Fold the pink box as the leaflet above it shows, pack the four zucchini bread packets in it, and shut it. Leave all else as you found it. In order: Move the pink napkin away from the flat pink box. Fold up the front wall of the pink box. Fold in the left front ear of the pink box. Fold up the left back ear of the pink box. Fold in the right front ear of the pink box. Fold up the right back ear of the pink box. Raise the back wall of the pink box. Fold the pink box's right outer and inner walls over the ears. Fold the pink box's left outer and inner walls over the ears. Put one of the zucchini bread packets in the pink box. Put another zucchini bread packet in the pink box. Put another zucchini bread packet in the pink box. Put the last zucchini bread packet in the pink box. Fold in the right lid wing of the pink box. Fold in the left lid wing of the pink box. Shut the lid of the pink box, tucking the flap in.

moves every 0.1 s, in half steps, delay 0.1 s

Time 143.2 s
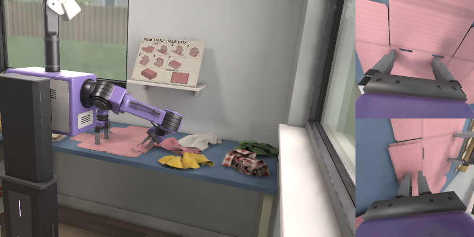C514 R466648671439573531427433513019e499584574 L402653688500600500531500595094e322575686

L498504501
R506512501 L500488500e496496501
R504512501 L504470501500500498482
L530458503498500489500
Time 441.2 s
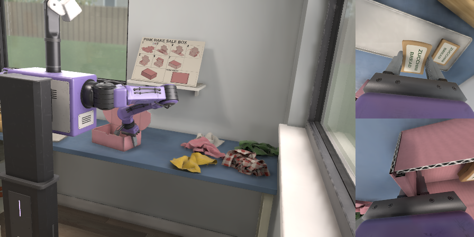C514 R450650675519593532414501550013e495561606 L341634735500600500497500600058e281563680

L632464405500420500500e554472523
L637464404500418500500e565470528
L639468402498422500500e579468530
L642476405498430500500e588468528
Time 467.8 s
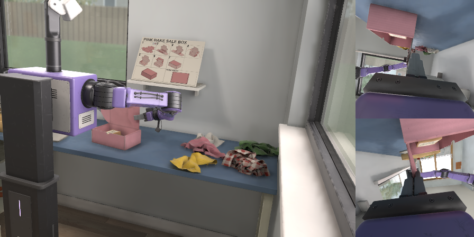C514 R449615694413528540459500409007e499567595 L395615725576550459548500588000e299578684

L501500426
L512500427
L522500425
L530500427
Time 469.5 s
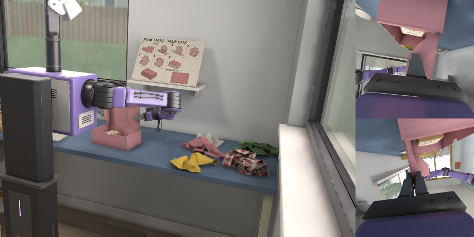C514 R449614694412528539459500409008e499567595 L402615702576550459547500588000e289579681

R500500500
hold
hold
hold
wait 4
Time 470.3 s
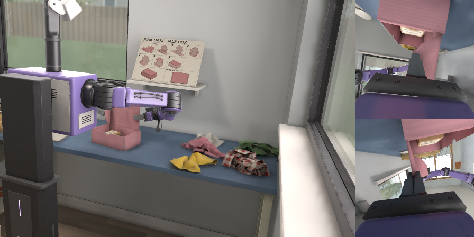C514 R449614694412528539459500409007e499567595 L402615703576550459547500588000e289579681

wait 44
L499500498
R498498500502500499500 L497502495502498499500
R497498497507500496500 L494506490509498496500
R494500492514500493500 L491510487516498492500
R491500486524502487500 L490516483526498486500
R489502479530502485500 L488522481533500483500
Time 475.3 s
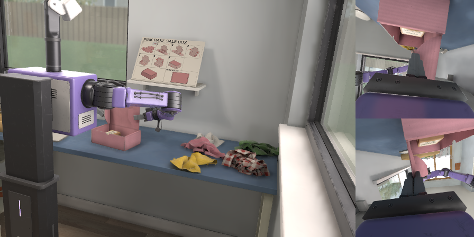C514 R448614694413528540459504409007e499567593 L401616701578550462546495588000e286580679

R487504476536502480500 L489526479538500480500
R488504474540500479500 L491528479540500479500
R487506476540500479500 L490530481540500479500
R486510474543500477500 L492532482540500479500
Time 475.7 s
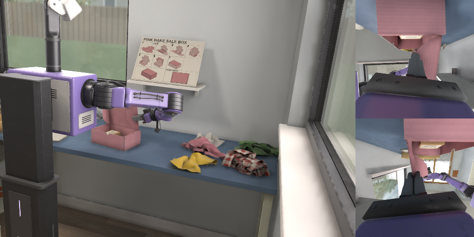C514 R447615690416529546460525412007e501567587 L399620698583548472545474585000e279582675

R485512476543500477500 L492534484542500479500
R487512476542500479500 L493534486540500479500e471532466
R489512479535500482500 L495530488535500482500
R492510484529500484500 L496524493529500484500
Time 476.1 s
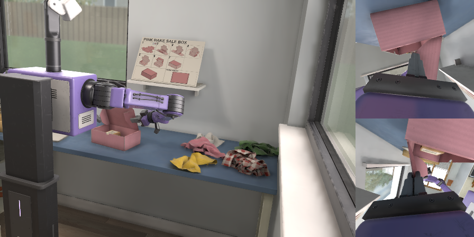C514 R445617687419528552464547419007e502569581 L398625696588544481541451577000e275586670

R494506490519500490500 L497516495519500490500
R497504495
hold
L500502500502500500500
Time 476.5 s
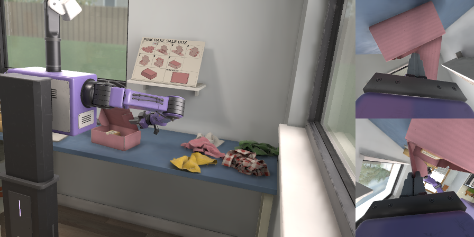C514 R444618685421527554467556424007e502570579 L398628695590540486537442572000e274588668

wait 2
L502500500
L500498502
L494488509497498505500
L484474517493496511500
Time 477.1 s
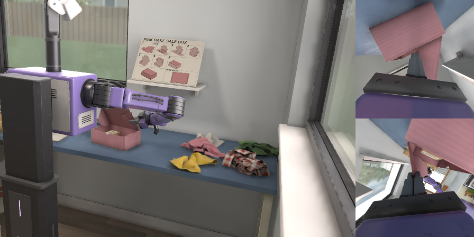C514 R444618685421527555467556424007e502570579 L397628696590541486538442572000e273588669

L472452530489492520500
L466432537485490527500
R498500500504498499500 L471406536480488538500e500424527
R499502498 L480386530476488548500e518416537
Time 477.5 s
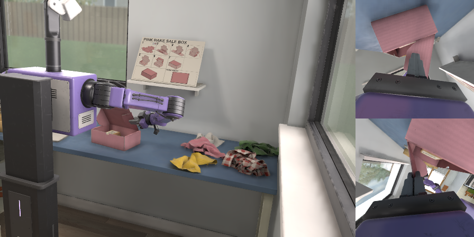C514 R444618685421527555467557424007e502570579 L393619700585550487541451577000e272579671

R499502498507500498500 L493374521473486553500e538414546
R499502498507500498500 L508370510472486557500e559412553
L532386487474488555500e577416556
R500502498e500500498 L557406460479490554500e601420558
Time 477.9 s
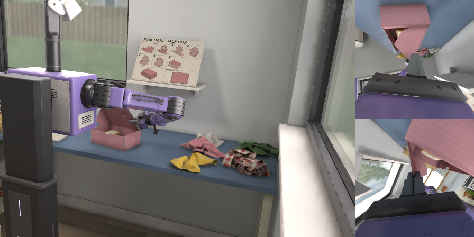C514 R443618685421527555468559426007e502570579 L393600702570570483546475585000e278567678

Re499508496 L581426437481492551500
L595440424484494548500
R500500498 L593452424489496538500
L583466428493498529500
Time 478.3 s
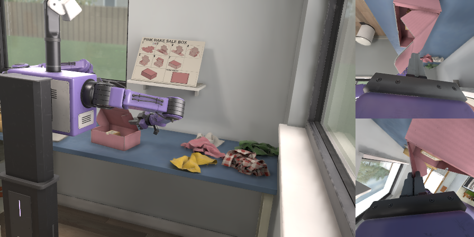C514 R443618685421527555468559426007e502571578 L406590693551583478547495588000e297555686

L567480434496498517500e586460511
L553490441e558482506
L536502447
L518514453500500500510
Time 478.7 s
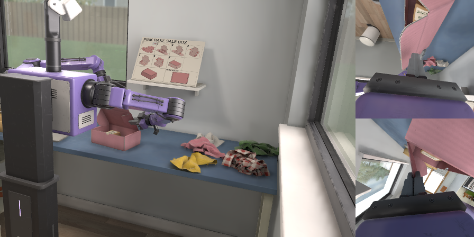C514 R443618684421527555468559426007e502571578 L415588683544587477547500589000e308550687

L505530462500500500507
L496542472500500500527
R500500500502500500500 L497552487
L499558496498500500526
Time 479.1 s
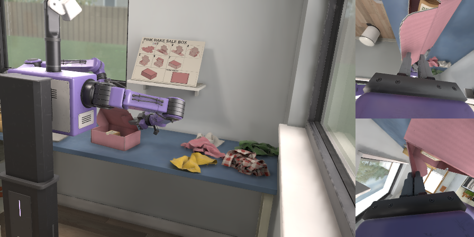C514 R443619684421527555469560426007e502571578 L416592679544587477546500589027e308551687

L502564507
L505564512500500500514e505534503
L507564520e512534503
Re500498500 L511564523502500500508e514536501
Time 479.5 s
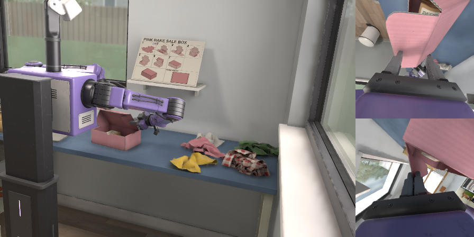C514 R444619684421527555469560427007e502571578 L417601680544586476546500589061e308555688

L512560528498500501500e520532503
L514558528493500504504e524530504
L516554529484500508500e538530503
R496498499 L516550529474500514509e551532500
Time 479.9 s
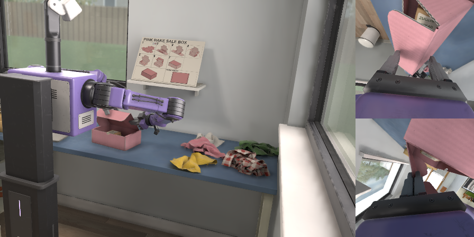C514 R444618684421527556469560427007e502571578 L418609683542587473547505588074e312560688

L515542524471500516500e556532499
R498498500 L509532521472500514505e550526498
Re500504500 L507524514e532516497
Le515508499
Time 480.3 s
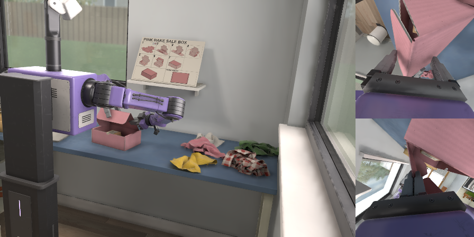C514 R444618685421526556468560426007e502570578 L420615687536585460546521586088e319564688

Re500506498
L500504502500500502497
L500502502500500500509e500500500
Le498504500
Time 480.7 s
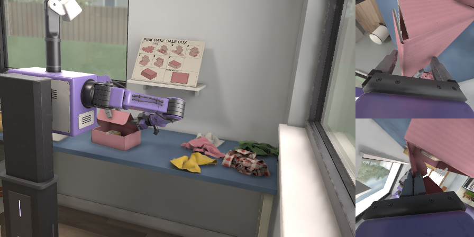C514 R443618684421526555468560426007e502571578 L421615687535584459546523586088e320563688

hold
hold
hold
hold
R499502498505500497500 L500508500507500498500
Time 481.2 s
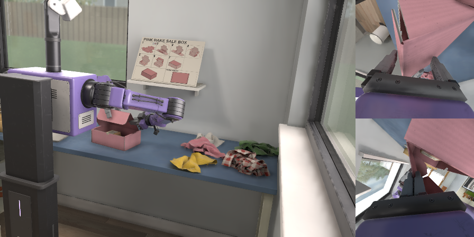C514 R443618684421526555468560426007e502571578 L421615687535584459546523586088e320564688

R497504495512500495500 L499512498514500493500
R494508490519500490500 L498522493524500487500
R493512488526500486500 L496526491531500483495
R491516486531498483500 L495530488535500482496e457514500
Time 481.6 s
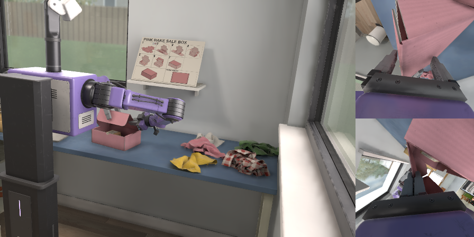C514 R443619683422525557471566431007e502572577 L420617686539586467546513588083e317564688

R491518486533498481500 L493532488538502480500e451512498
R491518486533498481500 L493532488535502482500e455514497
R491520486533498483500 L495530488533502481500
R491520486531498483500 L495528488529500484500
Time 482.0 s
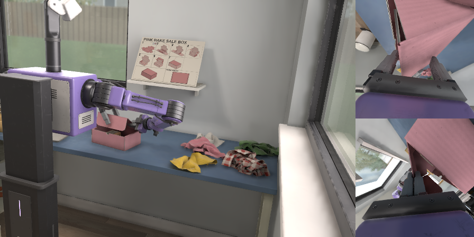C514 R442622682424522561478580444007e501574574 L419622685547586483547492588084e310566688

R493518488530498485500e494528482 L495524488524500487500
R492516490526498486500e491538477 L494520490
R494514492521498489500e489544477 L496514493
R498510493e490534481
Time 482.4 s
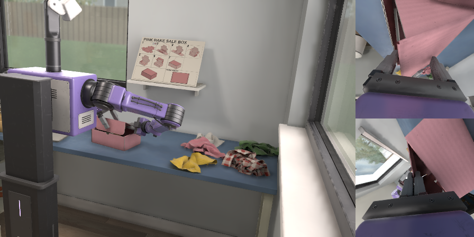C514 R441624680426519564484588456007e500579571 L418625683552585492546480586084e307567687

hold
L500502498
hold
hold
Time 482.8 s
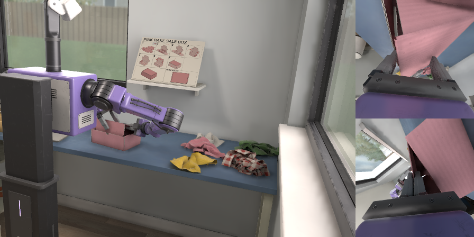C514 R441625680426518565486590458007e500581569 L418626683552585492546480586084e307567687

R500502500
hold
hold
R500502500500500500511
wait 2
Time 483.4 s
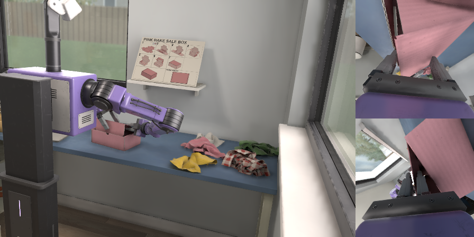C514 R441626679426518565486590458018e500581569 L418626683552585492546480586084e307567687

hold
R500498500
R505498497
R511496490
R524492479
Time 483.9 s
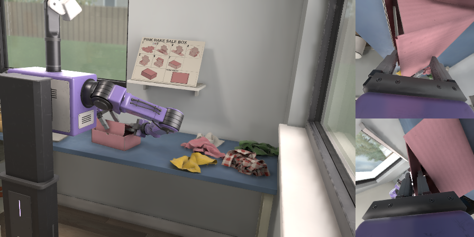C514 R441625679426518565486590458018e500581569 L418626683552585492546480586084e307567687

R537490468
R547488460
R552486455 L498504500500500500500
R547488460
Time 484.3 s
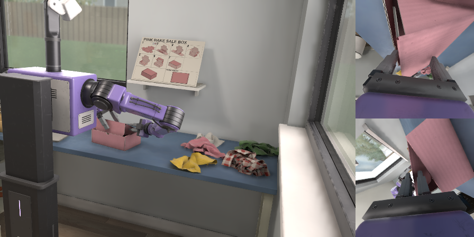C514 R447624674426518565486590459018e500577564 L419626683552585492546480586084e307567687

R537492466e500480467
R524494479
hold
L500502500
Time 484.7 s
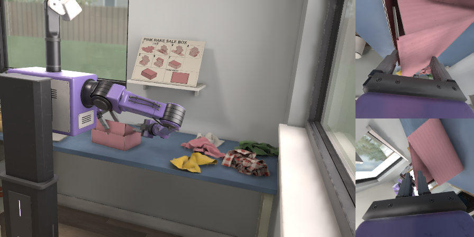C514 R452623670426518565486590458018e500574560 L418626683553585492546480586084e306567687

hold
hold
R505496497494504501504 L497504497493500504505
R510490492485508501511 L496508493486500507510
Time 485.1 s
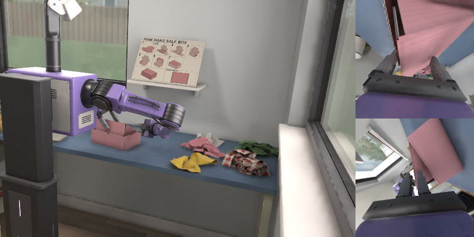C514 R452622669426518565486590458022e500574560 L418626682552585492546480586090e307567687

R515482487473514500500 L494512490476500513500
R517476481465520500506 L493516488467500517500
R522470479459524500500 L495520488462500522500
R523470475454526501507 L496522491457500523500e537516501
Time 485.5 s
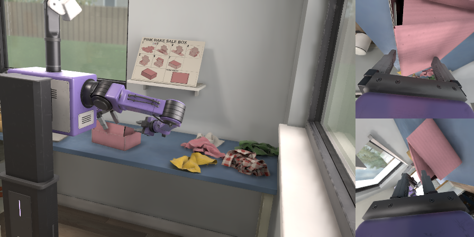C514 R455619667432529567482582446035e501567555 L418627681546586480547495588094e309567688

R525468475454526503500 L499520496462500522500e539520499
R523468473454526503507 L500516498469500517500
R523468473454526501500 L500512500479500511500
R523468473454526501507
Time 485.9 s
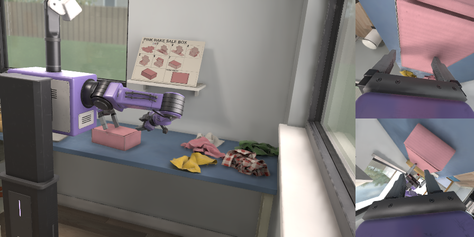C514 R458615663440544567473567431049e499559549 L417629681538586466547514587094e314570688

R525468473454526501500
R525470473454526501504
R522474477458524502500
R517480480467520502500
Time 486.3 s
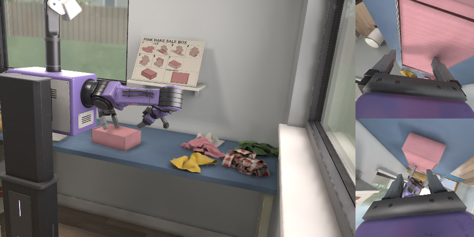C514 R462610659449559563463550422060e497552545 L418629681538585464547516587094e315570688

R512486486477514501500e494490490
hold
hold
hold
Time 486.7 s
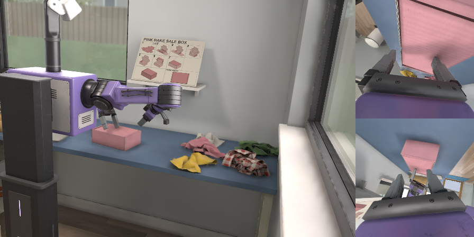C514 R463608657452565560458543420060e496551543 L418629681538585464547516587094e315570688

hold
hold
R500500502500500500508
R500500502500500500523 L500510498
hold
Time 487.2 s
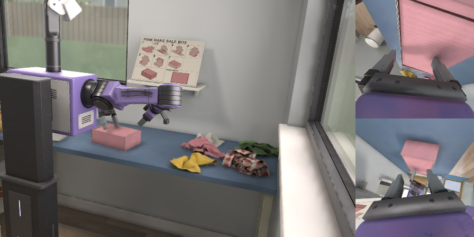C514 R463608657452565559458542420081e496551544 L418629681538585464547516587094e315570688

R501500502500500500511
L499506498
R502502500 L499500498
L498484500
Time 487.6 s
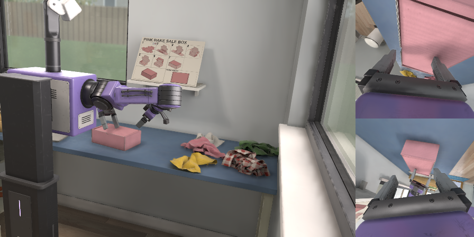C514 R463608657452565560458542420094e496551544 L418629681538585465546516587094e315570688

L498468500
L486454505501500502500
L470446511508500500500
L443446523518500500500e438460499
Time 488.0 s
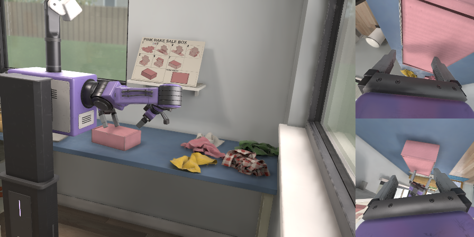C514 R463608657452565560458542420094e496551543 L417625681537586464546516587094e313566688

L418450534527500500500e416464492
L399450543533500500500
L390450547537500499500
L387450549537500499500
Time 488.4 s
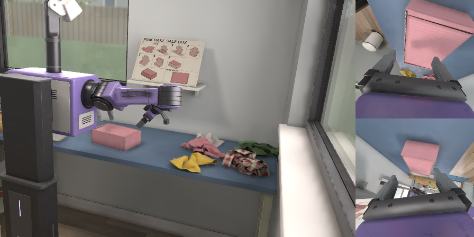C514 R463608657452565560458542420094e496551544 L405617686538590476546505589094e300561687

R500500500 L390452547537500501500e389472465
Re500502500 L404456540533500500500
L422464533527500500500
L449478523
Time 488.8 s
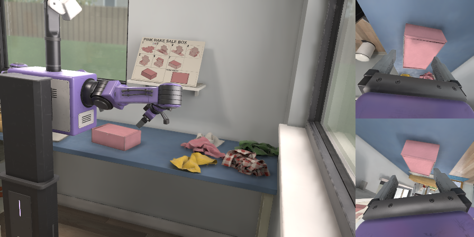C514 R463608657452565560458542420094e496551544 L389610693538592493546487588094e284557681

hold
L490496506504502501500
hold
hold
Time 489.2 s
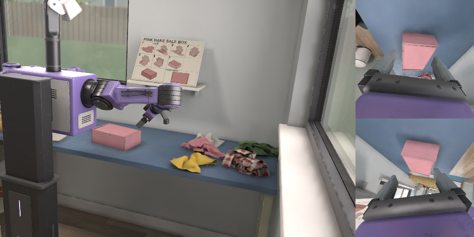C514 R463608657452565559458542420094e496551544 L385608695538592498546483587094e281557680

hold
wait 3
R499498498
hold
hold
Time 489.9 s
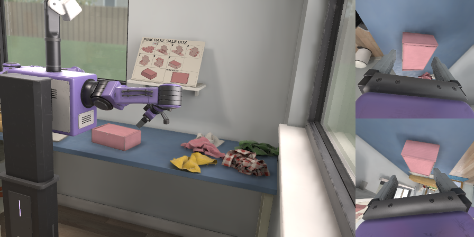C514 R463608657452565559458542420094e496551543 L385608695538592498547482587094e281557680

hold
R500500500
hold
hold
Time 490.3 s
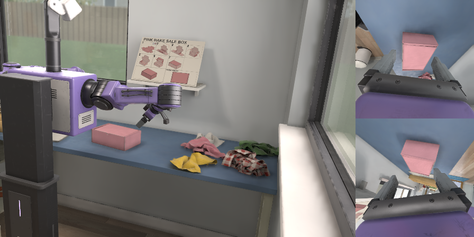C514 R463608657452565560458542420094e496551543 L385608695538592498547482587094e281557680

hold
hold
hold
hold
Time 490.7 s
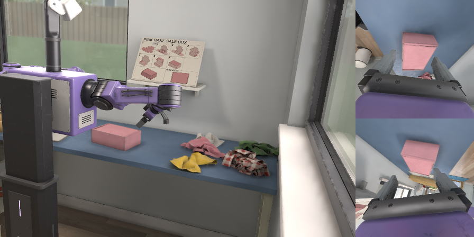C514 R463608657452565560458542420094e496551543 L385608695538592498547482587094e281557680

done
